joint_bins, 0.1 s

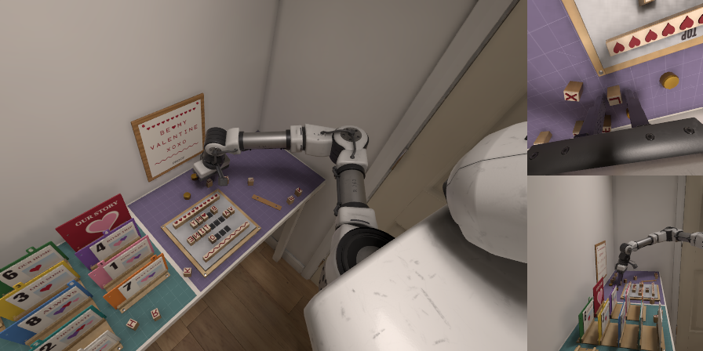R joints 46 96 -101 104 -96 70 50, 781 50 29, 20 4 -98, -17 99 0, 32. Torso joints 611. Base. Camera 218 287 780, 50 -43 -75, -52 -85 14

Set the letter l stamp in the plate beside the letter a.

128 128 128 128 128 128 128 1 128 128 128 128
